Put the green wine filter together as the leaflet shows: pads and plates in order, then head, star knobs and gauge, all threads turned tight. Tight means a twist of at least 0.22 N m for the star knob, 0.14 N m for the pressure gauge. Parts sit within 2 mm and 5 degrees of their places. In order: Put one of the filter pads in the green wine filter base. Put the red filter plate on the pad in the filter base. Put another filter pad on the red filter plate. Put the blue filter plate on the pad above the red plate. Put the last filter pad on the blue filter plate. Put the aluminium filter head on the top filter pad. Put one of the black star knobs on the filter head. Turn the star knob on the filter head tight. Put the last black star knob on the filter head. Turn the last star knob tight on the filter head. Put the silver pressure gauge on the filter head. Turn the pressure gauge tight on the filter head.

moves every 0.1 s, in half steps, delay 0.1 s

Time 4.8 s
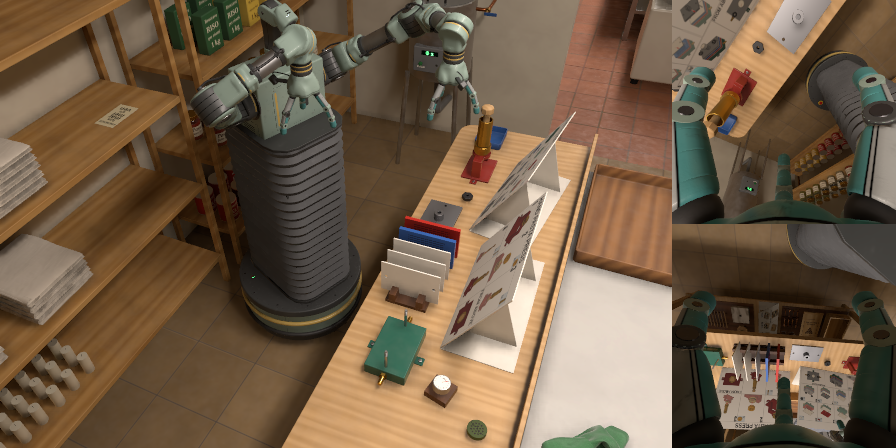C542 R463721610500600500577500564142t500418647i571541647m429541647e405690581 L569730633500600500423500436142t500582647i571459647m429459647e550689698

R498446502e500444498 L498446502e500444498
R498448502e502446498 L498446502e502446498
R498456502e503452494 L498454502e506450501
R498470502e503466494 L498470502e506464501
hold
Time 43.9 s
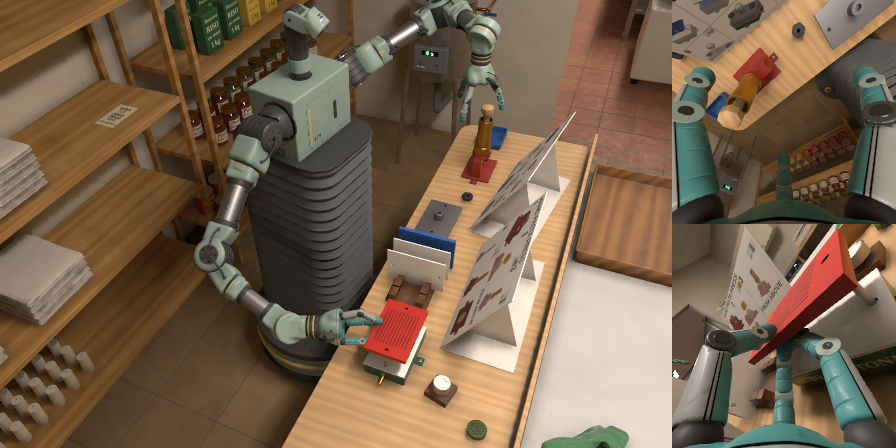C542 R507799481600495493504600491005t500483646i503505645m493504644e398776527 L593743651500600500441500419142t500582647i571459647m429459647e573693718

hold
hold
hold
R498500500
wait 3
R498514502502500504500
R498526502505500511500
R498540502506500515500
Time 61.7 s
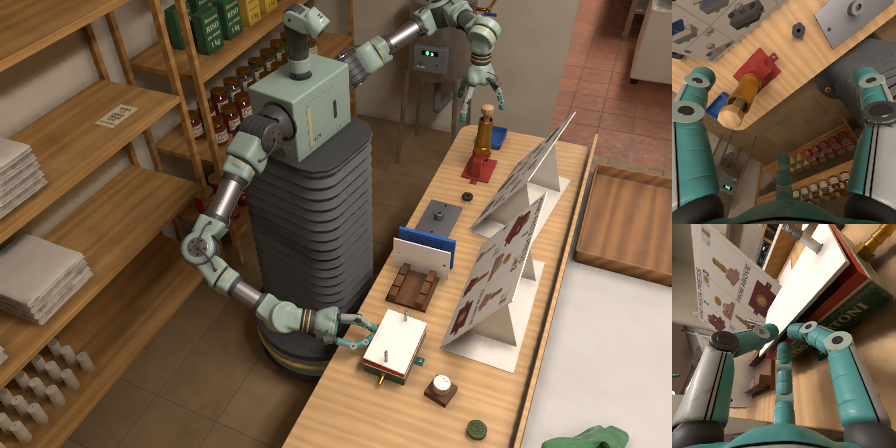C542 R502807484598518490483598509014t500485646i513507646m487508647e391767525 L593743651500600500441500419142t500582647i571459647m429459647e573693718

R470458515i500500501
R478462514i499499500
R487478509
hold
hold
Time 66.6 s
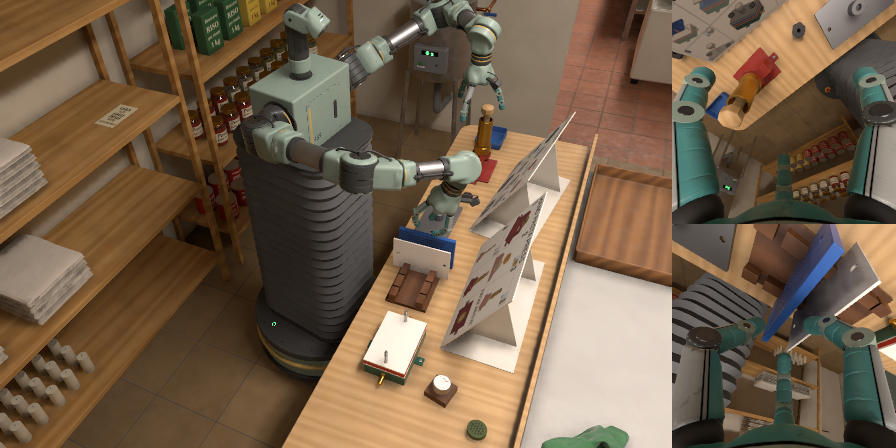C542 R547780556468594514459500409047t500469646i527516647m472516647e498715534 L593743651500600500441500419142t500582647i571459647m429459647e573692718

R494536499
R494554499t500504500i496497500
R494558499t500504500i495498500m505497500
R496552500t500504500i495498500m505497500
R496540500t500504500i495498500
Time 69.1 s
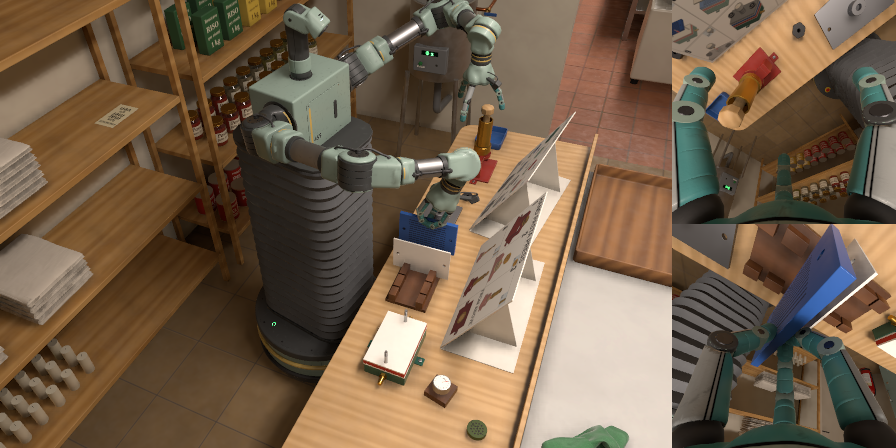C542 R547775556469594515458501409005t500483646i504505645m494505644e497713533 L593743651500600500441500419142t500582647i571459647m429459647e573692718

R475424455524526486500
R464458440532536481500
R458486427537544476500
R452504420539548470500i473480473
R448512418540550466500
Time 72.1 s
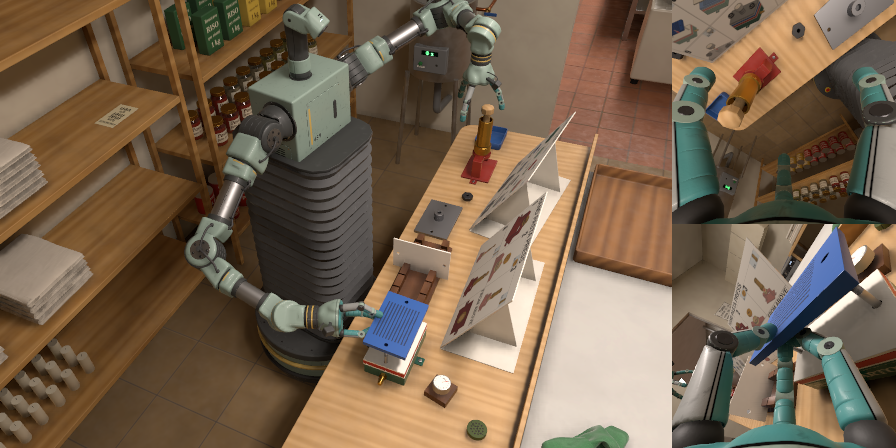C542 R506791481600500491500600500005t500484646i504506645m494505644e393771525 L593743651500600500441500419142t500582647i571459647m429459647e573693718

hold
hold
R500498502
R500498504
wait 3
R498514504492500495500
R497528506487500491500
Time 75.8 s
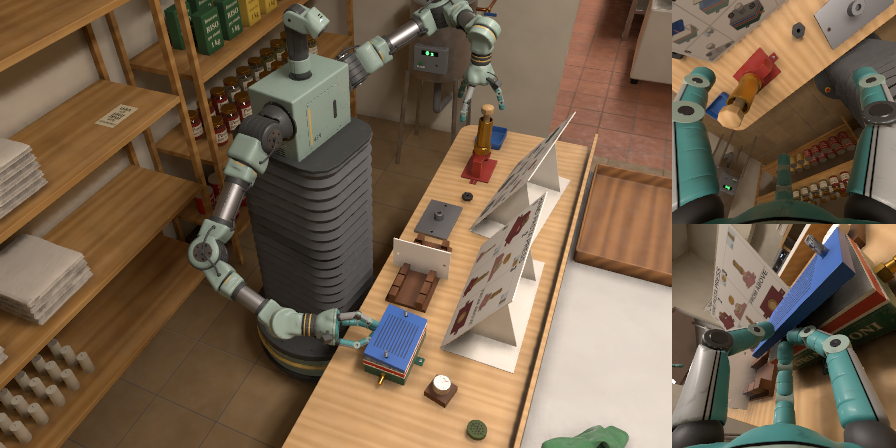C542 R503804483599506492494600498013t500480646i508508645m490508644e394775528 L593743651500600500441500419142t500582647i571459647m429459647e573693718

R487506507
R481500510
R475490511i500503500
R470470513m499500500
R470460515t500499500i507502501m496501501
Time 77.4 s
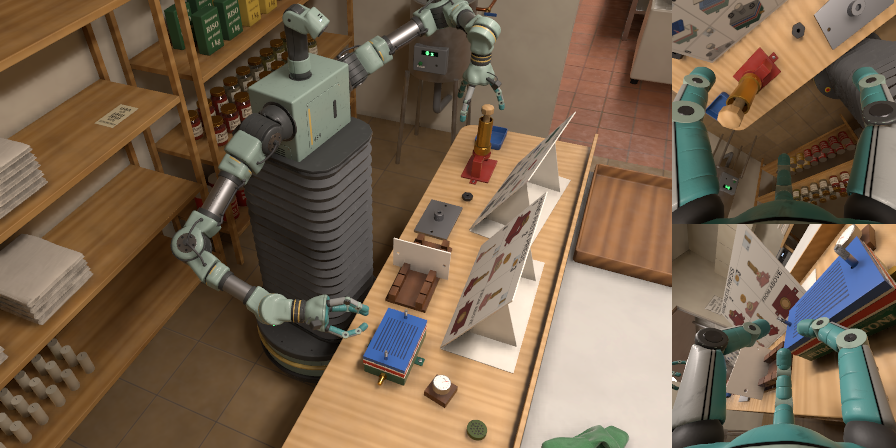C542 R498793487599508493492600499035t500474646i522513646m478513646e384766528 L593743651500600500441500419142t500582647i571459647m429459647e573693718

R527450549511484529500
R525468545509484527500
R524472543509484527500
R522474541509484525500
R520476538507484525500
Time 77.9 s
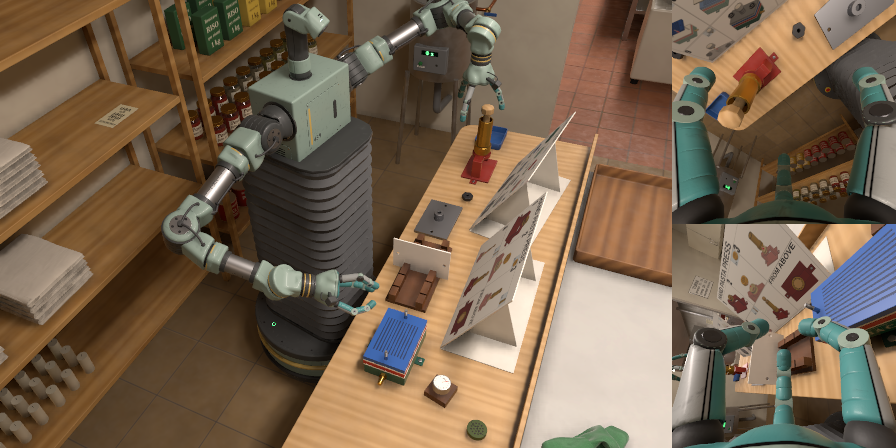C542 R504783497596527505473596504037t500473646i523513646m477513646e385743518 L593743651500600500441500419142t500582647i571459647m429459647e573692718

R520480536507482527500e528474481
R522482535507480527500e530490483
R530482539507476533500
R539480546506468539500
R549476552503460547500
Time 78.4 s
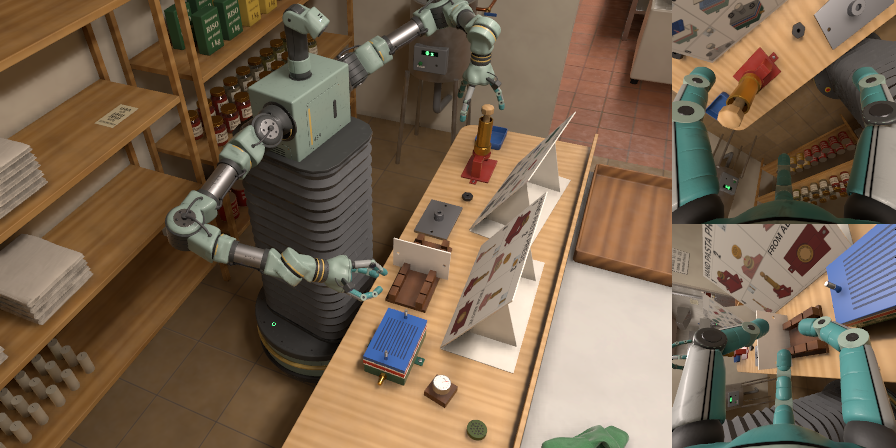C542 R509779505588543519455589505037t500473646i523513646m477513646e391737513 L593743651500600500441500419142t500582647i571459647m429459647e573692718

R555476552500454552500
R557476552496450554500
R557480554494448552500
R556482556490446551500
R558484559487446549500
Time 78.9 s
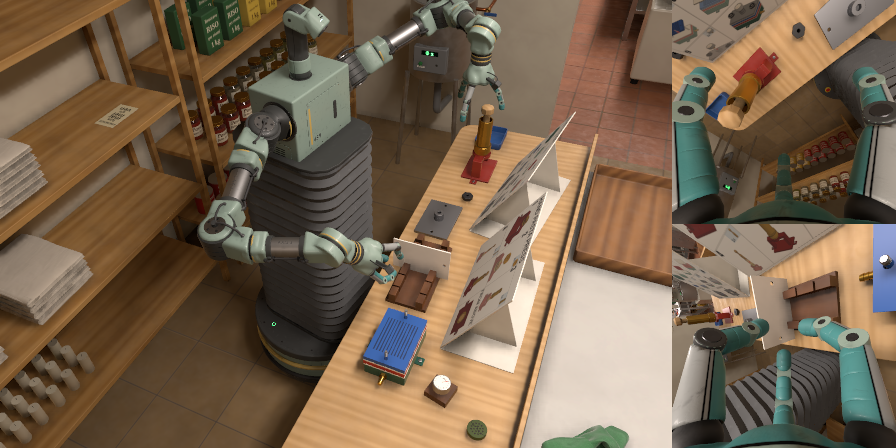C542 R519775516559568543429570487037t500473646i523513646m477513646e415739506 L593743651500600500441500419142t500582647i571459647m429459647e573692718

R558486561483444546500
R558488563479444544500
R555492564477442542500
R555494564474442539500
R553498566472440537500
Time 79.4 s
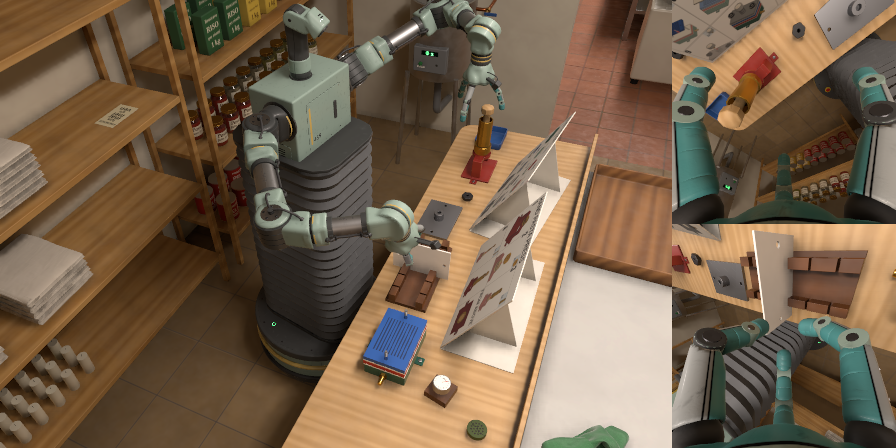C542 R530773528516586549423542451037t500473646i523513646m477513646e451729506 L593743651500600500441500419142t500582647i571459647m429459647e573692718

R553500570468440533500
R547506569467440529500
R541516565467446525500
R532530554472454519500
R522540539480466514500
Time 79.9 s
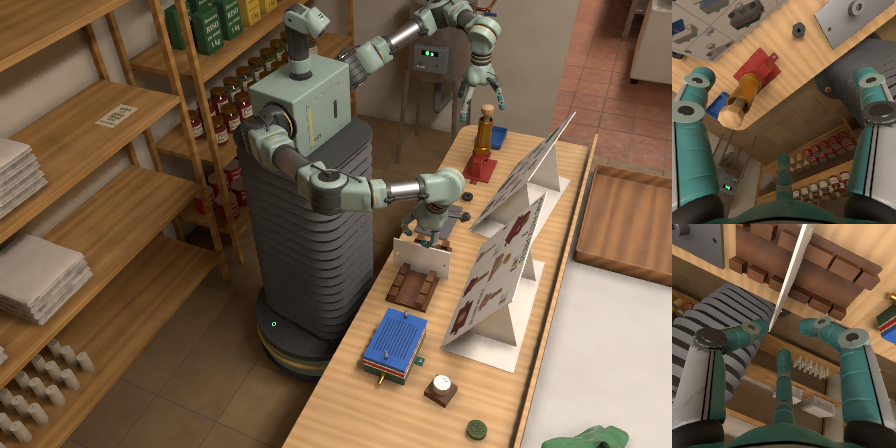C542 R539774541478593528445512417037t500473646i523513646m477513646e482716520 L593743651500600500441500419142t500582647i571459647m429459647e573692718

R512538523487478509500
R505526513
hold
hold
hold
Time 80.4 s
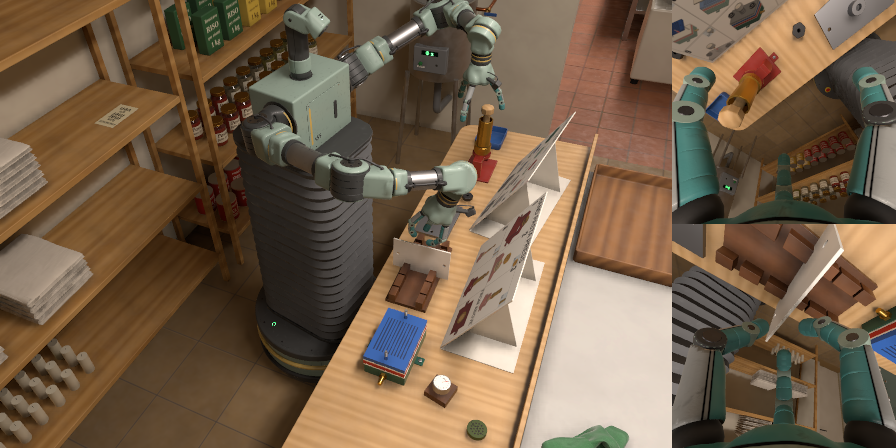C542 R543780546468594514459500409037t500473646i523513646m477513646e492716528 L593743651500600500441500419142t500582647i571459647m429459647e573693718

hold
hold
R496502498
hold
hold
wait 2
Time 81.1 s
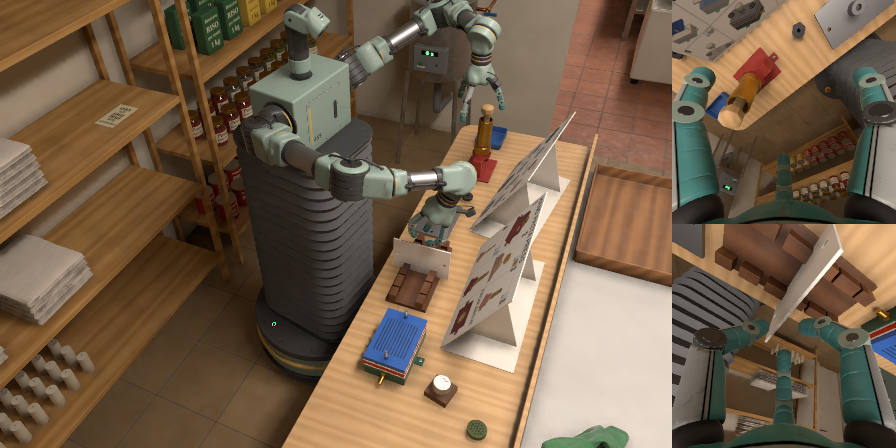C542 R543780545468594514459500409037t500473646i523513646m477513646e492716528 L593743651500600500441500419142t500582647i571459647m429459647e573693718

R496518500t500504500i496498500m504498500
R494536497
R494552497t500504500i496498500m504498500
R494556497500500498500t500504500i496498500m504497500
R496550500t500504500i496498500m504497500
R496540502t500504500i496498500m504498500
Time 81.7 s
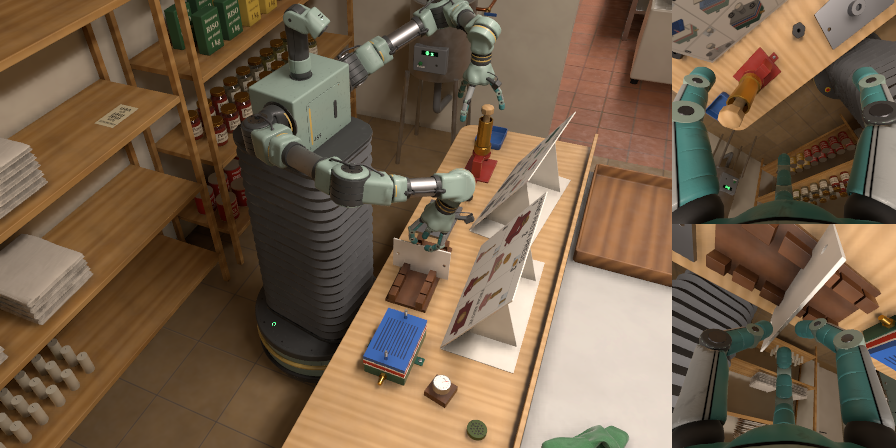C542 R542787545468594514459500409027t500478646i519511646m482511647e492720528 L593743651500600500441500419142t500582647i571459647m429459647e573693718

R498524502t500504500i496498500m504498500
Rt500504500i496498500m504498500
Rt500504500i496497500m504497500
Rt500504500i496497500m504497500
Rt500504500i496497500m505497500
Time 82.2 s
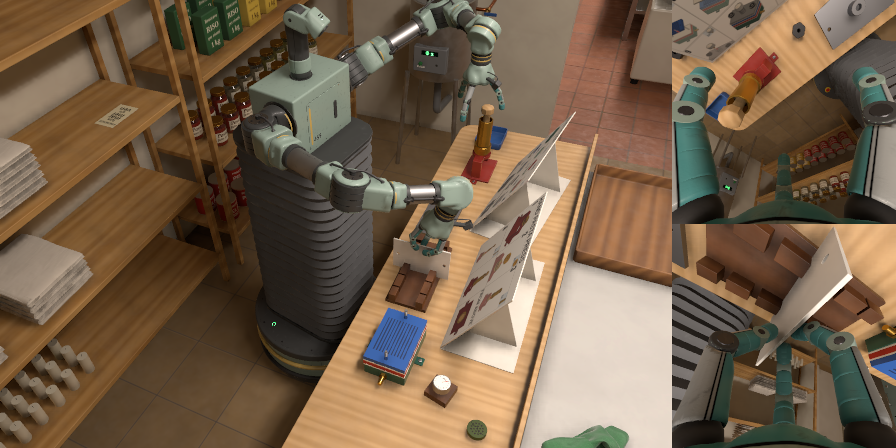C542 R542792545469594515459500409014t500485646i513508647m487507647e492724527 L593743651500600500441500419142t500582647i571459647m429459647e573693718

Rt500504500i495498500m505498500
Ri495498500m505497500
Rt500499500i495497500m500500499
Ri495496499
Rt500512494i488492491m514491491
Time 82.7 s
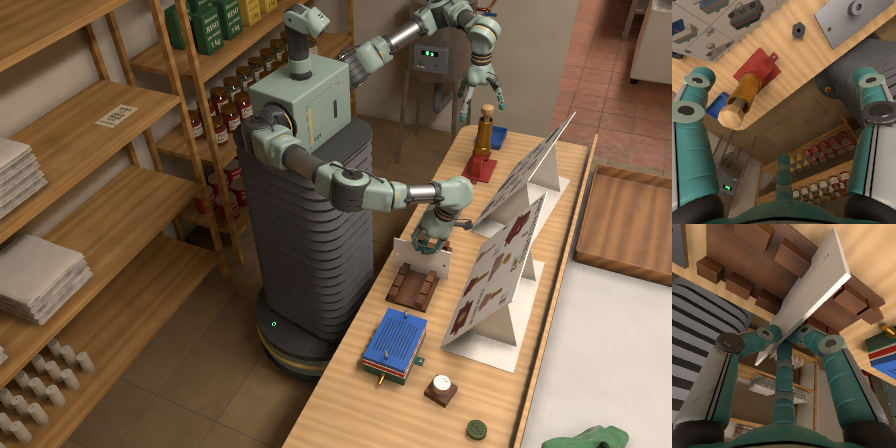C542 R542792545469594515459500409005t500487647i508505648m492505648e492724527 L593743651500600500441500419142t500582647i571459647m429459647e573693718

Rt500523487i476486479m526485480
Rt500529481i469482469m533481470
R498492500t500527482i470482471
R498480500m531482472
R498454500
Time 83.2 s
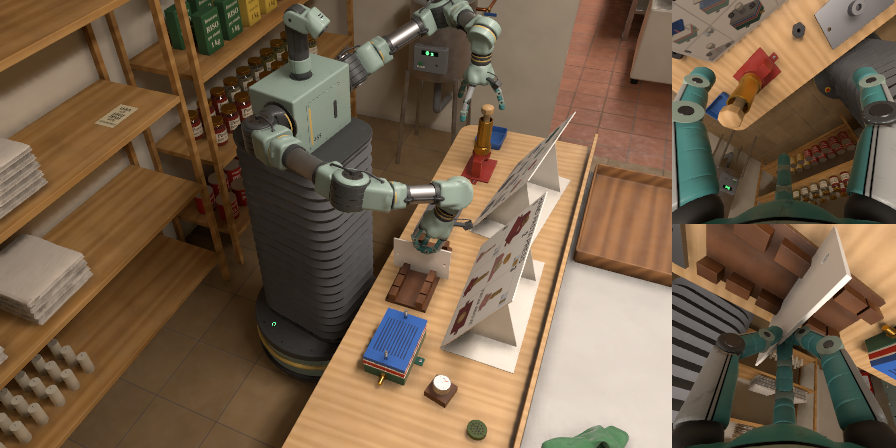C542 R542792545469594515459500409000t500490646i505504646m495504645e492724527 L593743651500600500441500419142t500582647i571459647m429459647e573693718

R496428500
R496402500
R496382498502502500500
R491382489506508497500
R486396478515516494500
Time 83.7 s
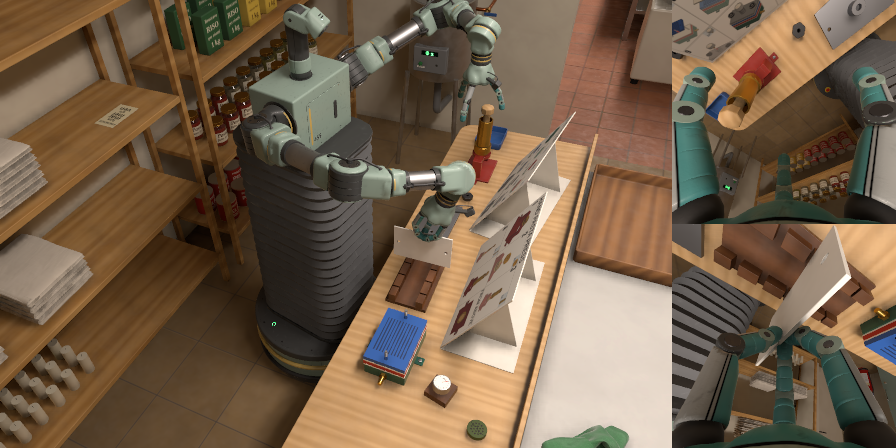C542 R542777545469594515458500409000t500490646i505504646m495504645e491714527 L593743651500600500441500419142t500582647i571459647m429459647e573693718

R476426461524526486500
R470458444532536481500
R461484433537542474500
R457502429539548470500
R451512428540550466500
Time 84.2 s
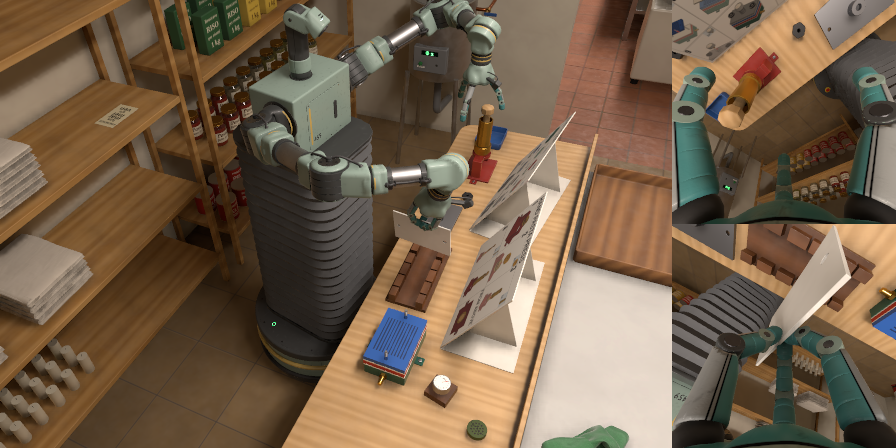C542 R539763538482592534444519419000t500490646i505504646m495504645e478710518 L593743651500600500441500419142t500582647i571459647m429459647e573693718

R451516430538550464500
R449520432534550461500e351592448 Le500498498
R449522434531550459500
R447524436529550457500
R446526438525550454500
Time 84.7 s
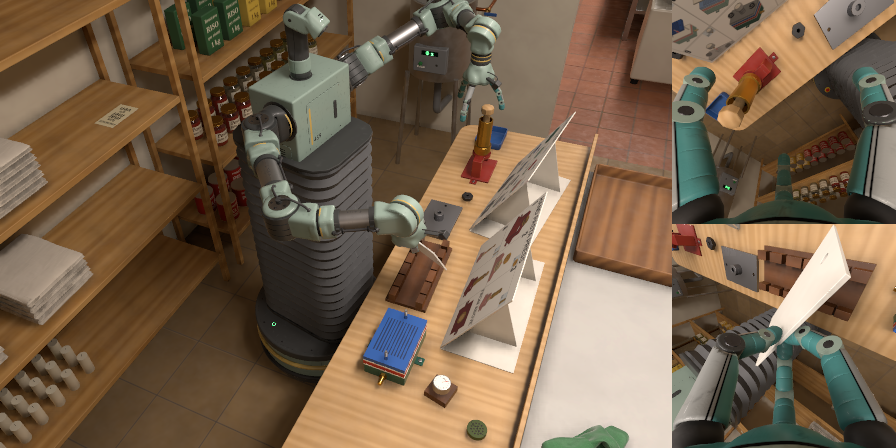C542 R530765524521580556430552451000t500490646i505504646m495504645e449726506 L593743651500600500441500419142t500582647i571459647m429459647e573692718

R448528440523550454500
R448532442519550452500
R450534444515550451500
R452538445511550451500
R454540443507550451500
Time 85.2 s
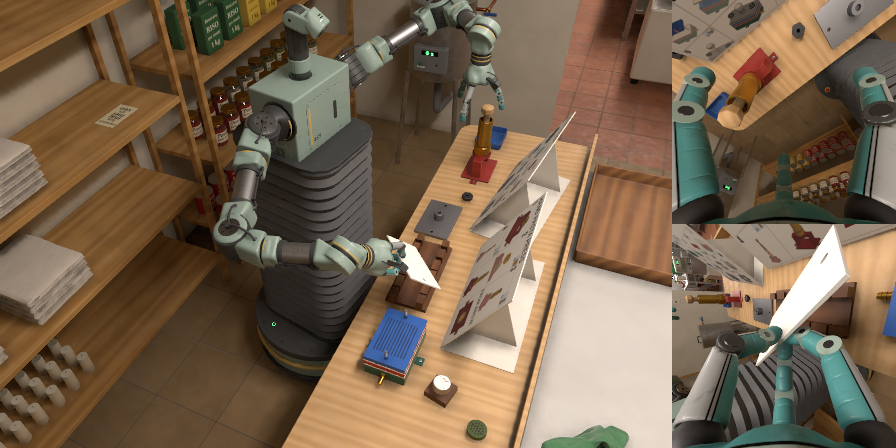C542 R521771512563558552441579484000t500490646i505504646m495504645e418740506 L593742651500600500441500419142t500582647i571459647m429459647e573692718

R456544439504550448500
R459548435499552450500
R461552431497550451500e429546539
R462558425495550453500e449564541
R464562420493550455500e466600553
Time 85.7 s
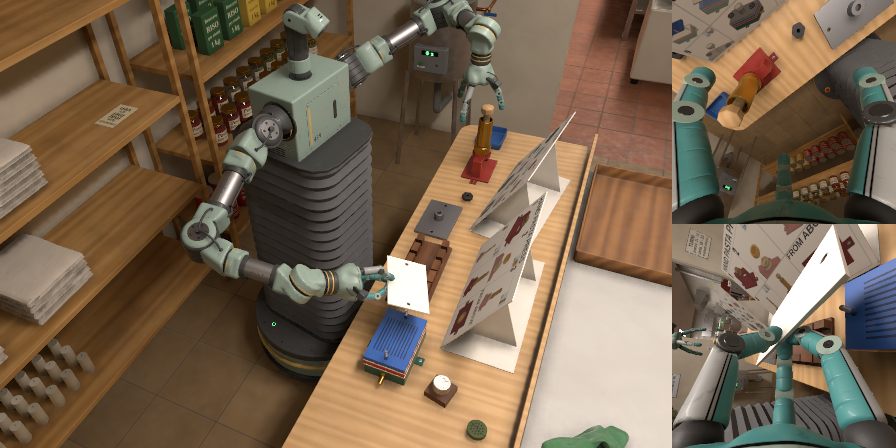C542 R514778499592529526470595502000t500490646i505504646m495504645e397748513 L593742651500600500441500419142t500582647i571459647m429459647e573692718

R464564420490548459500e481624562
R468558426490540465500e495626566
R472546443491530475500
R484528466496518485500
hold
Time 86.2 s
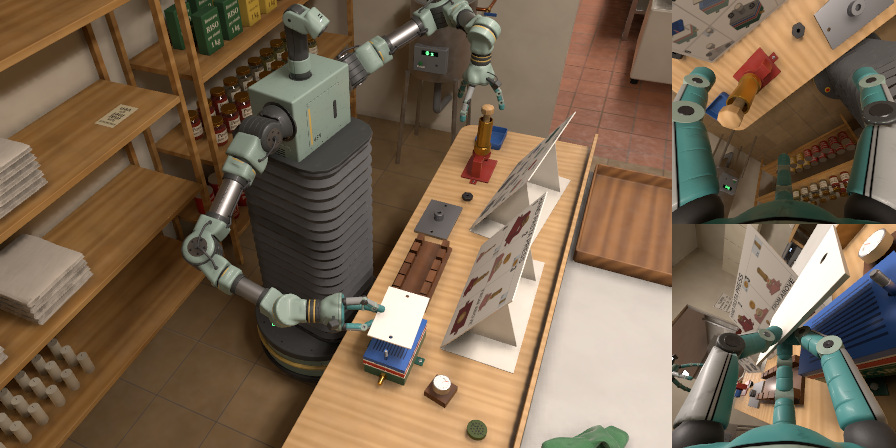C542 R507790482600502494498600500000t500490646i505504646m495504645e393771525 L593743651500600500441500419142t500582647i571459647m429459647e573692718

R498504498
hold
hold
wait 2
R500498504
R502498504
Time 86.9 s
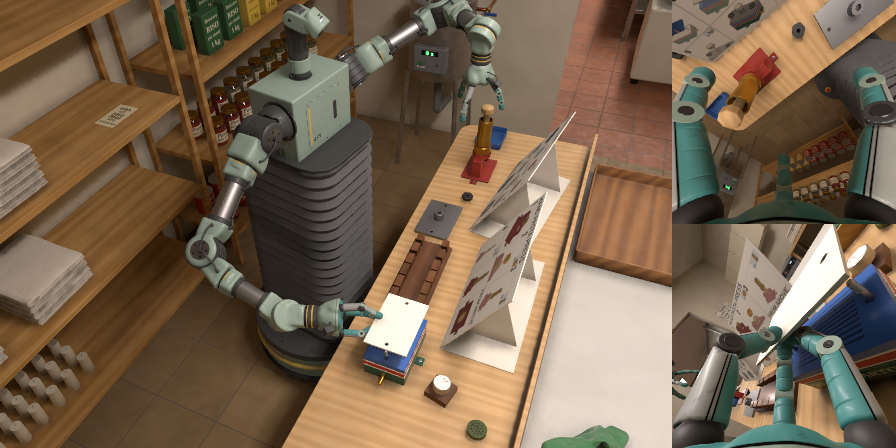C542 R506791481600500492500600500000t500490646i505504646m495504645e393772526 L593743651500600500441500419142t500582647i571459647m429459647e573692718

hold
R500500502
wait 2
R496518504500502496500
R493534505
R493542505500502496500
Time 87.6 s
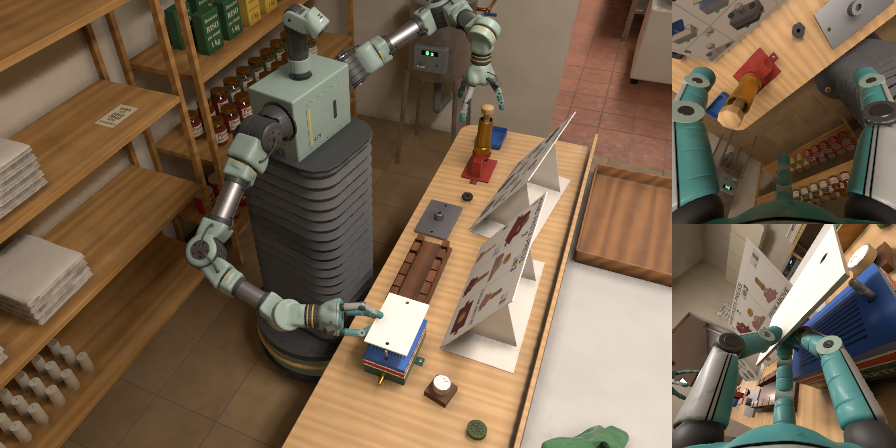C542 R507791481600500492500600500000t500490646i505504646m495504645e394772526 L593743651500600500441500419142t500582647i571459647m429459647e573692718

R496536504
R498534502
R500530502
R500522502
hold
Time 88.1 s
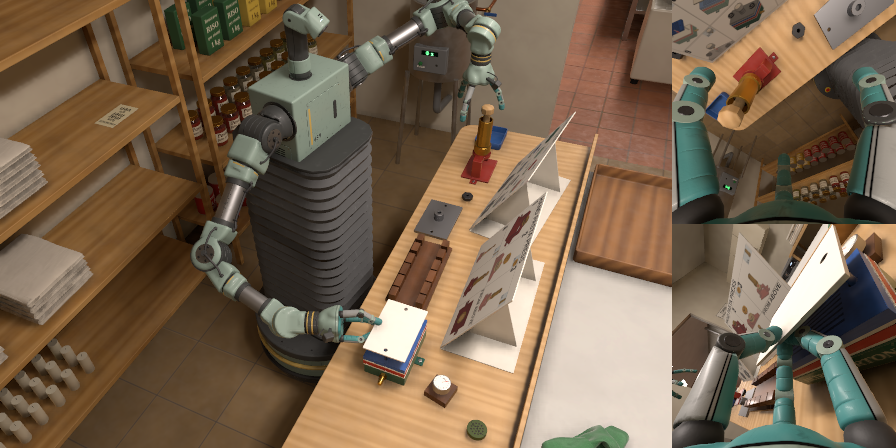C542 R506798481600498491502600501000t500490646i505504646m495504645e396778529 L593743651500600500441500419142t500582647i571459647m429459647e573692718

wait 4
R498500500
hold
hold
R498500500
hold
hold
hold
R500498502505500511500
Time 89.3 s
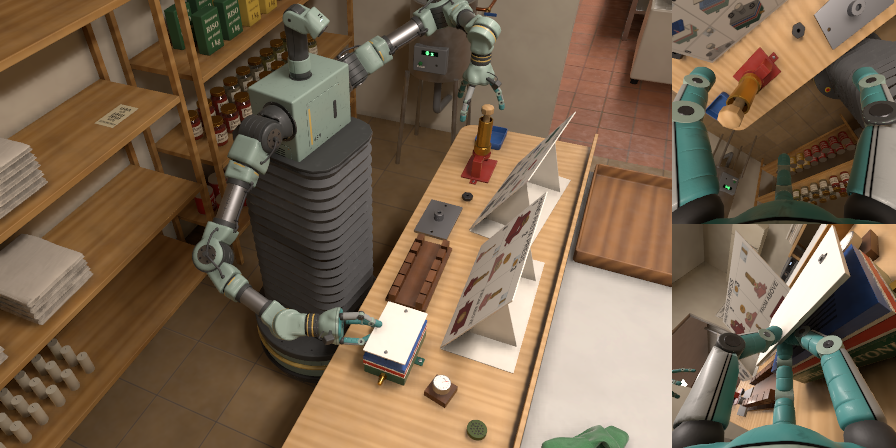C542 R506800481600498491502600501000t500490646i505504646m495504645e396778529 L593743651500600500441500419142t500582647i571459647m429459647e573692718

R500498502512500521500
R500496502515500530500
R500498504517500530500
R498498502512500523500
hold
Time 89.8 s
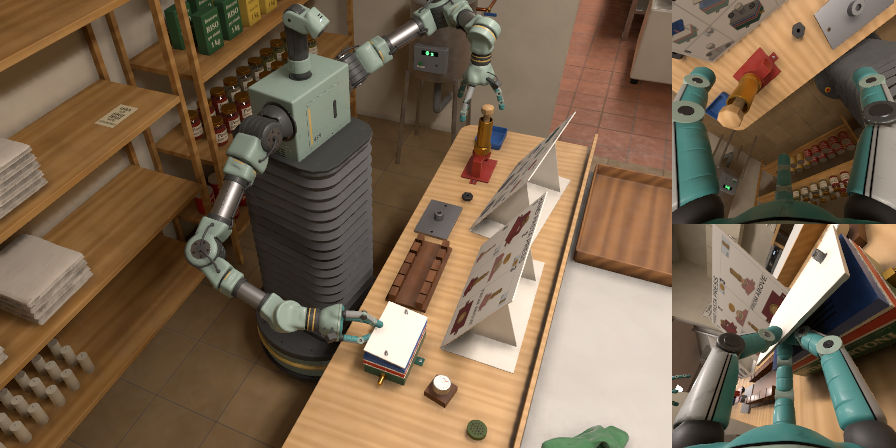C542 R506800481599514492487599509000t500490646i505504646m495504645e394770524 L593742651500600500441500419142t500582647i571459647m429459647e573692718

hold
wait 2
R498500504t500520488i476486480m524485481
R496500504t500507497i491495495m509495495
R491500505t500499500i501500500m499500500
R489500507t500498500i502501500m499501500
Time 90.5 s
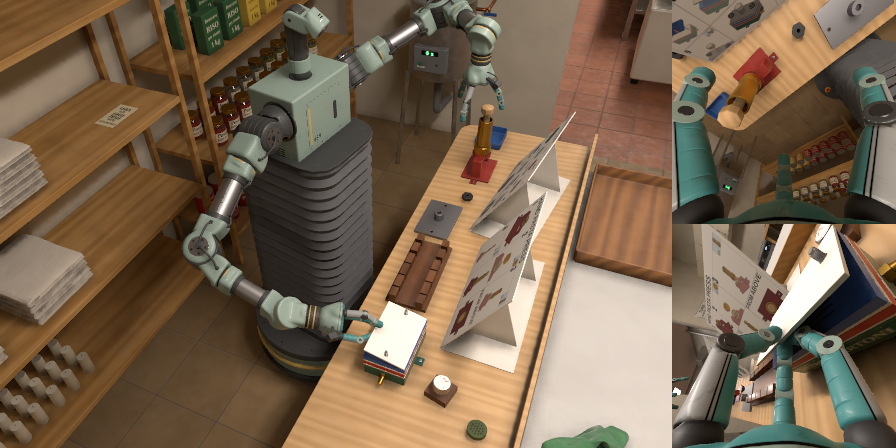C542 R506800481598518492483598511000t500489646i505504646m495504645e393765522 L593743651500600500441500419142t500582647i571459647m429459647e573692718

R487502507t500497499i502501499m498501499
R487504507i502501499m498501499
R487510507
R489512505m498501500
R491514505t500501500
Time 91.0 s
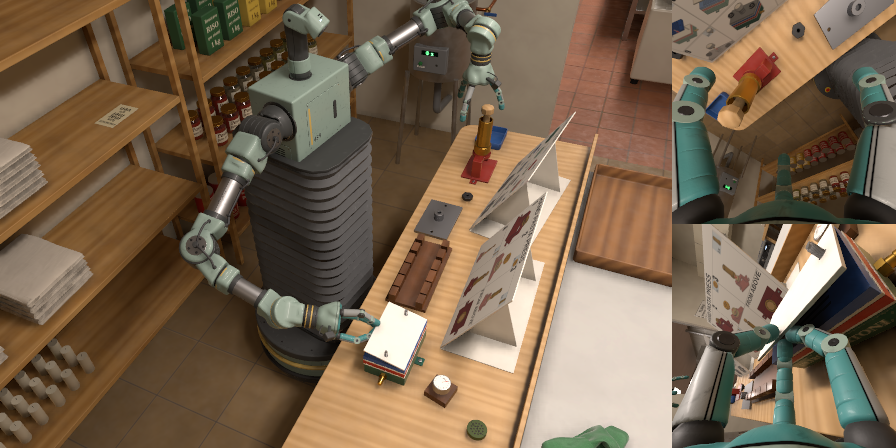C542 R504800482598518492483598510007t500485646i509506646m492506645e391765523 L593742651500600500441500419142t500582647i571459647m429459647e573692718

R491514505
R489510507
R487506507t500501500
R481500510i500503500
R477488512i501501500
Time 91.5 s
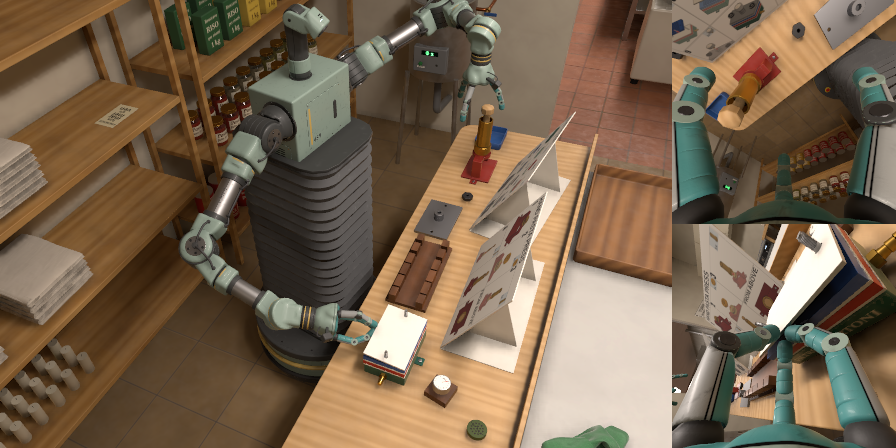C542 R502803483598518492483598511007t500487646i509505645m491507645e390766524 L593743651500600500441500419142t500582647i571459647m429459647e573692718

R470470513i502501500m499500500
R468458515t500499501i503501501m498501501
R477462512t500498501m497501501
R487478509i502501501
hold
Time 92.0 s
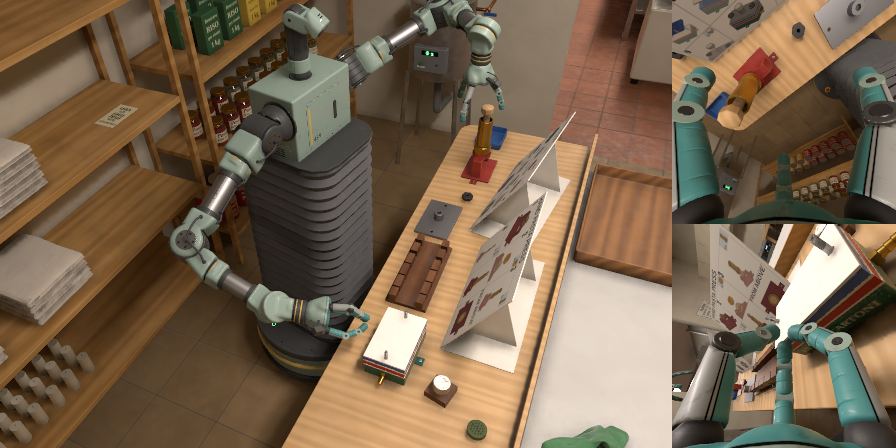C542 R497797486598518492483598510011t500486646i512507646m489507646e384761525 L593742651500600500441500419142t500582647i571459647m429459647e573692718

hold
hold
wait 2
Re499514508
Re498526516
Rm499500500e500534520
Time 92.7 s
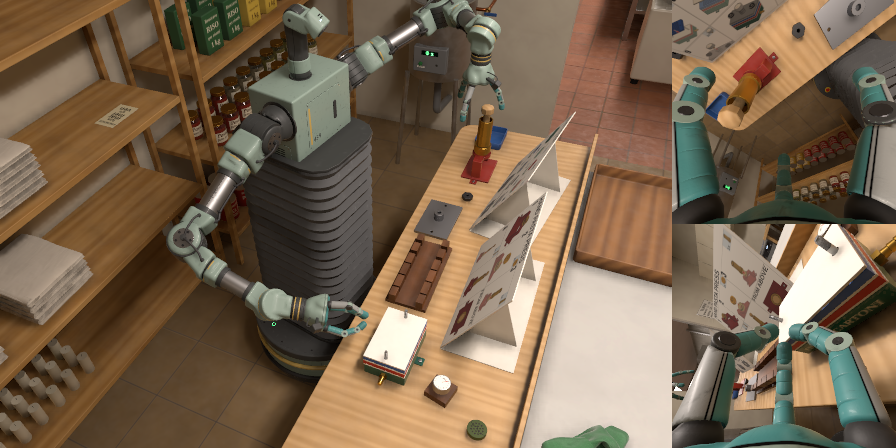C542 R497796486598518492483598510013t500485647i512507646m488508646e383761526 L593743651500600500441500419142t500582647i571459647m429459647e573692718

Re500536522
Re502538522
Re503540525
Re505542525
Re507544527
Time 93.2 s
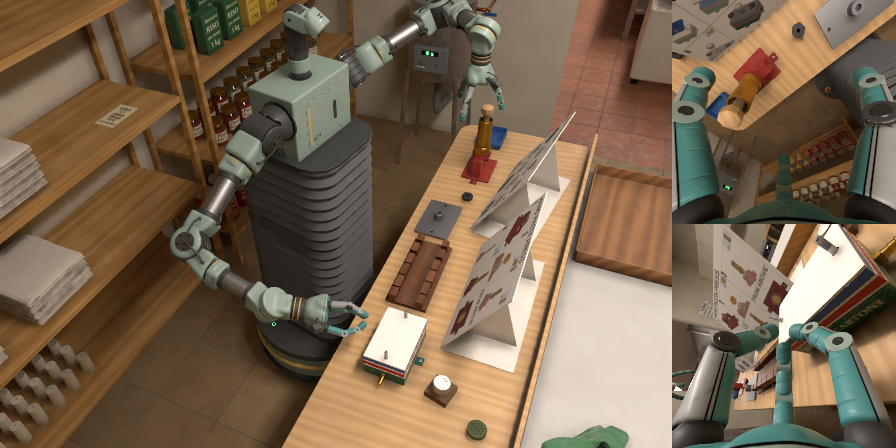C542 R497796486598518492483598510013t500485647i512507646m487508646e383768530 L593743651500600500441500419142t500582647i571459647m429459647e573692718

Re511548529
Re513550530
R498492502e511540525 Lt500493500i494503500m506503500
R500476502 Lt500488500i489506500m511506500
R501460506500500504500 Lt500489500i490506500m510506500
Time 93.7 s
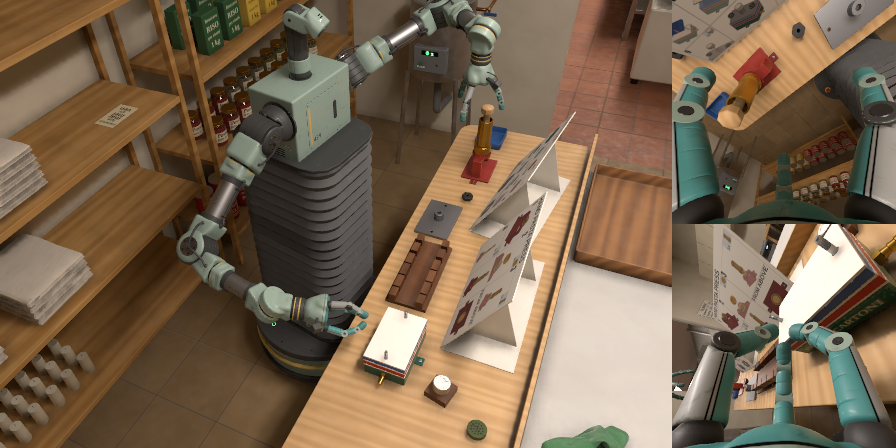C542 R497796486598518492483598511014t500485647i512507646m487508646e385777535 L593743651500600500441500419142t500580647i570460647m430460647e573692718

R506456521500500516500 Lt500491500i491506500m509506500
R510460533501500526500 Lt500494500i491506500m509506500
R514470542503500532500 Lt500495500i490506500m510506500
R514478542503500532500e494336423 Lt500495500i490505500m510505500
R514482540503500532500e513346431 Lt500493500i490505500m510505500
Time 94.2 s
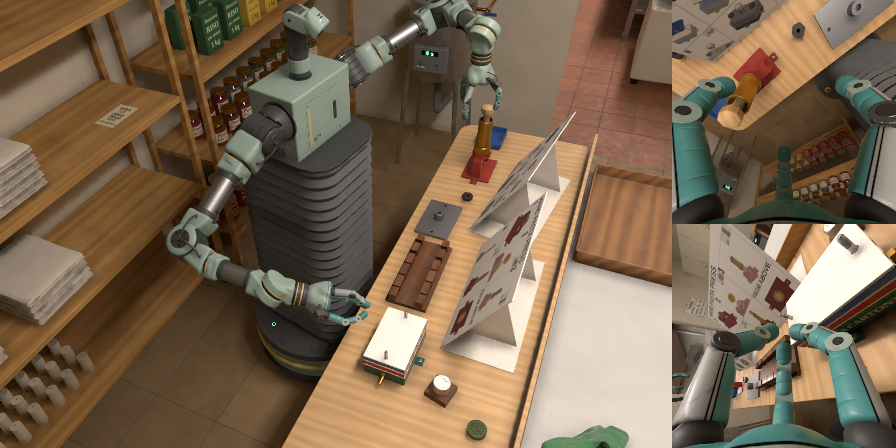C542 R498789490595529492472595511014t500485647i512507646m487508646e381762528 L593742651500600500441500419109t500565647i553470647m447470647e573692718

R510482539503500530500e522368446 Lt500492500i490505500m510505500
R510480541505500533500e522410464 Lt500492500i490506500m510506500
R509482543504500537500e525456477 Lt500492500i496503500m504503500
R511484545504502541500e528494483 Lt500492500i496503500m504503500
R517484550503502545500e542520480 Lt500491500
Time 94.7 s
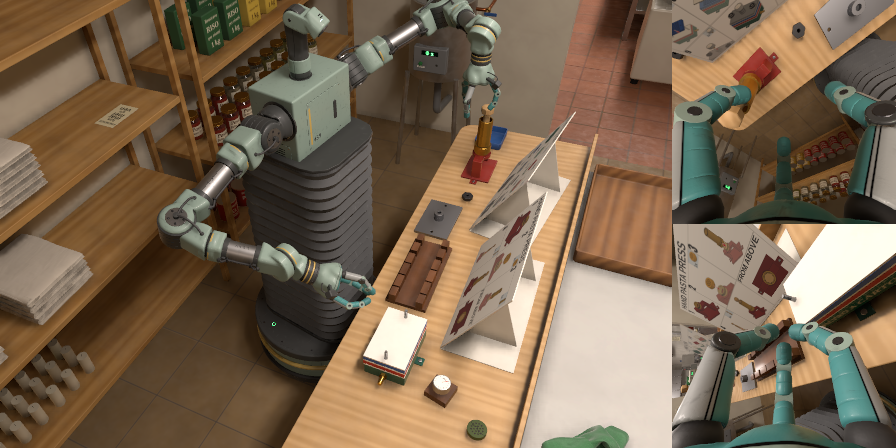C542 R501786498586550494451586513014t500485647i512507646m487508646e384738517 L593743651500600500441500419081t500554647i540477647m460477647e573692718

R522480559503502551500e567534473 Lt500499500i499501500m501501500
R525478567504502557500e596534464 Lt500492499i486508497m514508497
R526476573504500561500e627528457 Lt500496500i499500500m501500500
R528476575503500563500 Lt500488498i488506497m512506497
R530476580505500565500 Lt500499500i506496501m494496501
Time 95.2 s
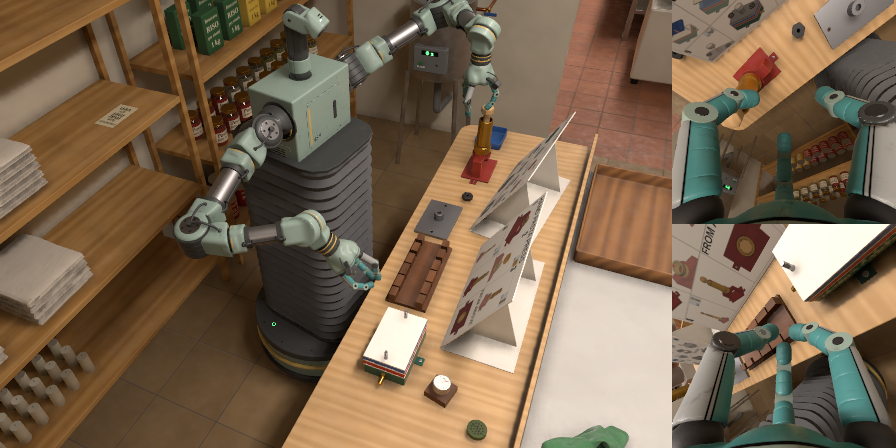C542 R505783510563577495424563516014t500485647i513508647m487508646e398743512 L593742651500600500441500419062t500544647i532482646m468482646e573692718

R531474582505500569500
R531474584505500569500 Lt500504501
R531474582505500569500
R526478573504500561500 Lm499500500
R520482560503500549500
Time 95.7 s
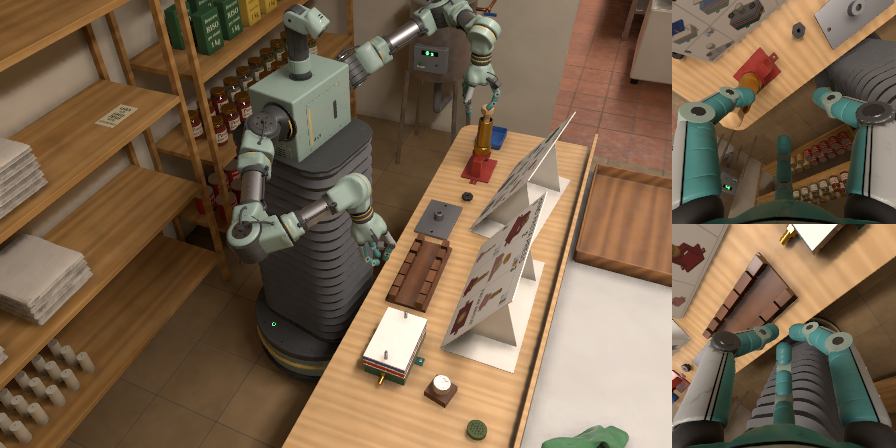C542 R511779526523597498404523517014t500485647i513508647m487508646e433740505 L593743651500600500441500419070t500542647i537478647m463478647e573692718

R510488537503500530500
hold
R499498506501500506500
hold
hold
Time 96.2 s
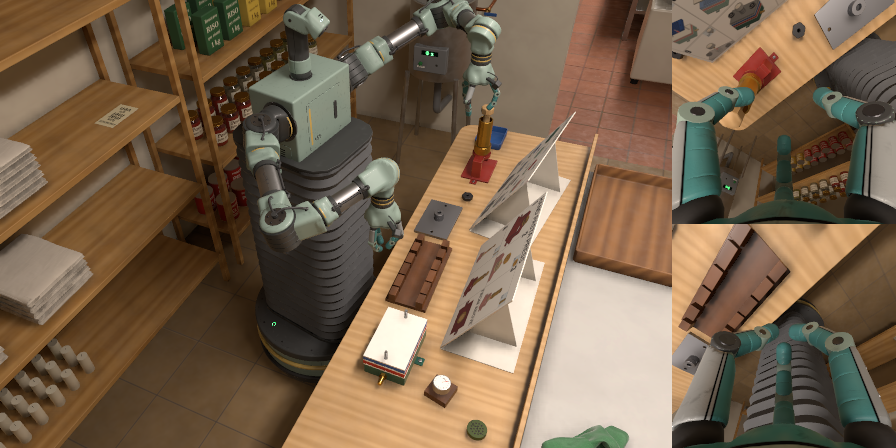C542 R513776534500600500402500517014t500485647i513508647m487508646e450734506 L593743651500600500441500419070t500543647i537478647m463479647e573692718

hold
B500497500
B501490500
R496502500 B503480500
B505469501
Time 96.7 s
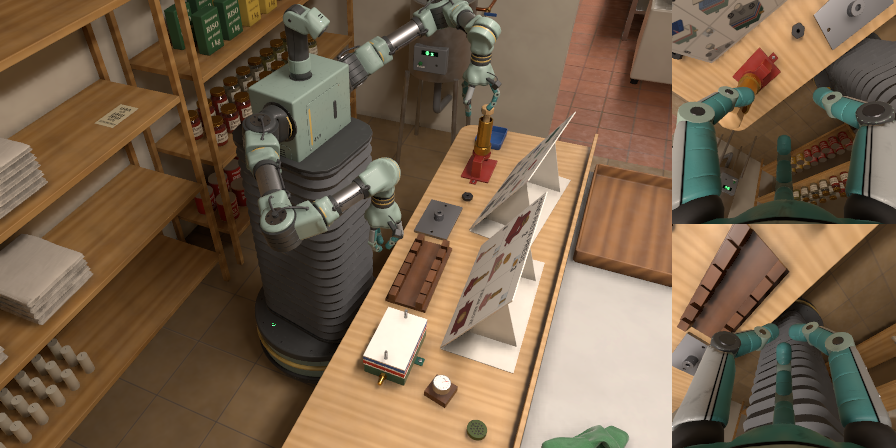C542 R513776533500600500401500517014t500485647i513508647m487508646e450733505 L593743651500600500441500419070t500543647i537478647m463479647e572692717

B506459501
B507450501
B508443501
B509438501
B510433501
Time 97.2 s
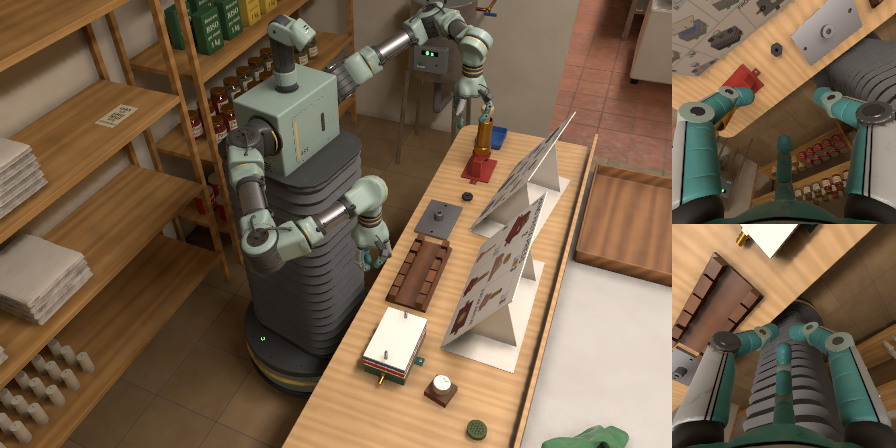C542 R502777514500600500401500517014t500485647i513508647m487508646e440734486 L582743631500600500441500419070t500543647i537478647m463479647e561692698

B510430501
B511428501
B510429501
B510431501
B509435501
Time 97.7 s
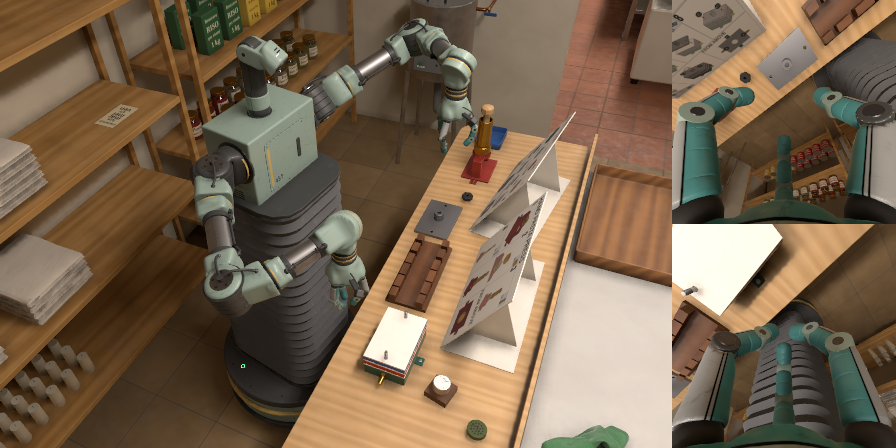C542 R486777482500600500401500516014t500485647i513508647m487508646e424734454 L565743600500600500441500419070t500543647i537478647m463479647e545692667

B509440501
B508447501
B507455501
B505464501
B503474501
